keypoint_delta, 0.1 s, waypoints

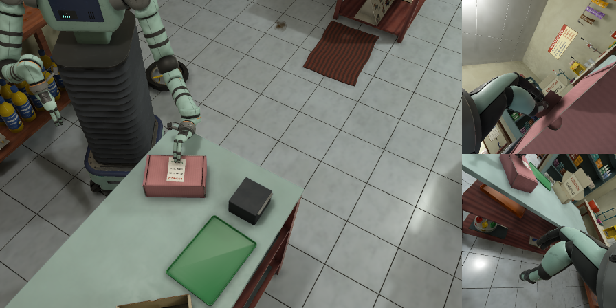R -638 1237 1082, -3 100 6, 49 7 -87, 60, tips 13 3 104, 18 76 105, 4 75 105. L -175 1273 912, -11 57 -82, 7 82 56, 0, tips 14 -33 104, 17 -44 105, 4 -42 105. Base. Camera 2180, 1 80 59, 100 -2 0

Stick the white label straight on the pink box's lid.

R500500501499500502503499494t499499500i500500500m500499500 L497484483504530528503527517t500503500i500497500m500497500 B500499500
